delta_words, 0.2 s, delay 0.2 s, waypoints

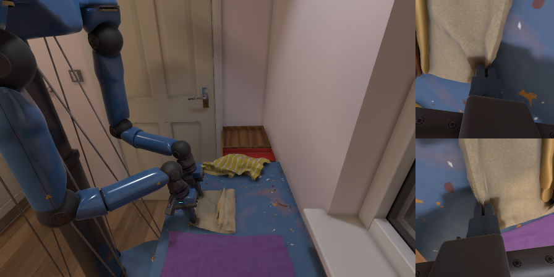R -90 663 578, 24 97 -3, 96 -24 -12, 2. L -72 664 718, 24 97 -3, -96 24 12, 2. Base. Camera 1504, -2 48 87, 100 5 0

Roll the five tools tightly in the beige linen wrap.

R right 0 open 18 L right 0 tipaway 0 open 18 B500501500
